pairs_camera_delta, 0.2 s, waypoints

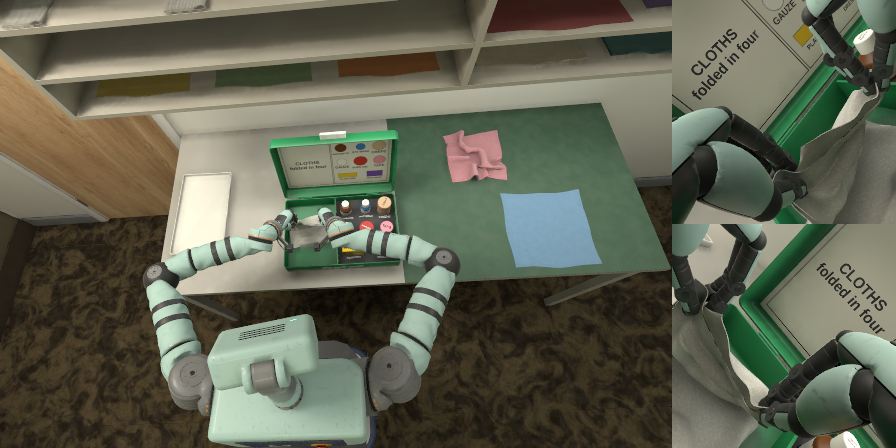R -43 -7 1217, -9 25 96, -35 -92 20, 0, tips 13 34 105, 18 39 104, 7 43 105. L -146 -1 1223, 22 24 95, -26 95 -18, 0, tips 15 -37 103, 17 -48 105, 3 -41 102. Base. Camera 1209, -7 -39 -92

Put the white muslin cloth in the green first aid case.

R: position x=+1 y=+14 z=+6 rotation rx=+2.4 ry=-0.6 rz=+0.1 thumb thumb_x=+4 thumb_y=+31 thumb_z=-17 index index_x=-3 index_y=-18 index_z=-10 middle middle_x=-2 middle_y=-10 middle_z=-6 | L: position x=+1 y=+14 z=+6 rotation rx=+2.8 ry=+0.2 rz=-0.8 thumb thumb_x=+2 thumb_y=-22 thumb_z=-12 index index_x=-1 index_y=+19 index_z=-9 middle middle_x=+0 middle_y=+3 middle_z=-1
